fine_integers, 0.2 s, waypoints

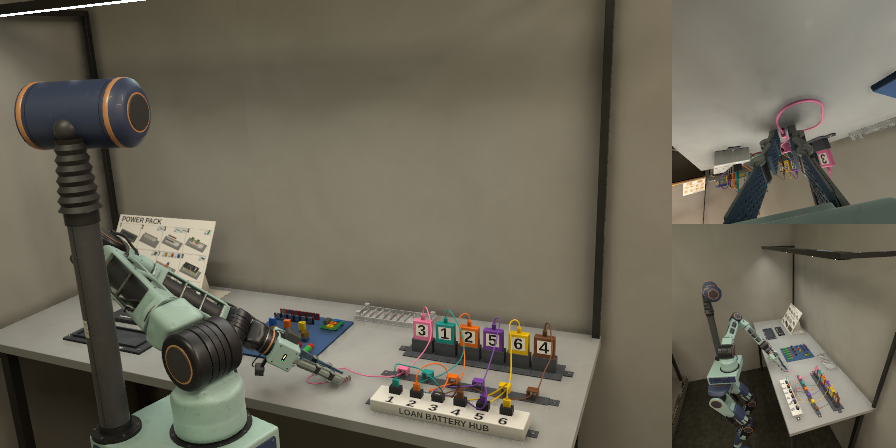R 475 85 872, 63 -51 -58, 63 78 0, 17. Base. Camera -632 -895 1644, 73 63 -26, 64 -77 -6
47496,8506,87185,7424,20898,-3823,1700,0,0,0

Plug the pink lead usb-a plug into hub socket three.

47490,8532,87085,7430,20918,-3817,0,-1,1,0
